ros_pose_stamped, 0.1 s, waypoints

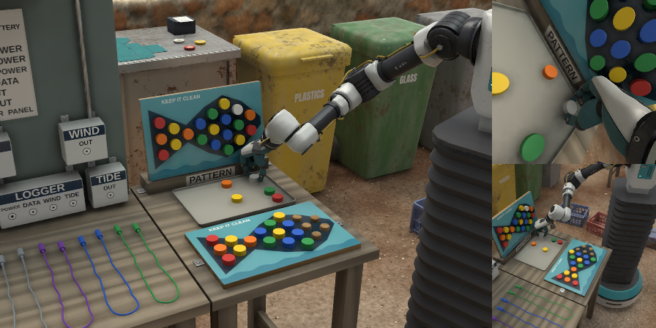R 279 -619 20, -14 -2 -99, 11 -99 1, 17, tips 15 24 124, 15 68 126, 6 43 74, -10 40 66, -21 39 60. Base. Camera 1484 490 850, -65 -62 -44, -69 72 1
pose: {position: {x: 0.2794, y: -0.6186, z: 0.0197}, orientation: {x: 0.996, y: 0.053, z: -0.069, w: 0.006}}
gripper: {position: 0.0167}
thumb: {thumb_x: 0.0154, thumb_y: 0.0239, thumb_z: 0.1244}
index: {index_x: 0.0150, index_y: 0.0679, index_z: 0.1257}
middle: {middle_x: 0.0064, middle_y: 0.0434, middle_z: 0.0740}
ring: {ring_x: -0.0097, ring_y: 0.0403, ring_z: 0.0657}
little: {little_x: -0.0214, little_y: 0.0392, little_z: 0.0597}
base: {forward: 0.0000, left: 0.0000, turn_left: 0.000}

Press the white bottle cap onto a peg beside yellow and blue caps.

pose: {position: {x: 0.2794, y: -0.6183, z: 0.0202}, orientation: {x: 0.996, y: 0.053, z: -0.067, w: 0.005}}
gripper: {position: 0.0125}
thumb: {thumb_x: 0.0149, thumb_y: 0.0270, thumb_z: 0.1244}
index: {index_x: 0.0150, index_y: 0.0636, index_z: 0.1256}
middle: {middle_x: 0.0063, middle_y: 0.0435, middle_z: 0.0737}
ring: {ring_x: -0.0098, ring_y: 0.0413, ring_z: 0.0640}
little: {little_x: -0.0213, little_y: 0.0394, little_z: 0.0596}
base: {forward: 0.0004, left: 0.0001, turn_left: 0.000}
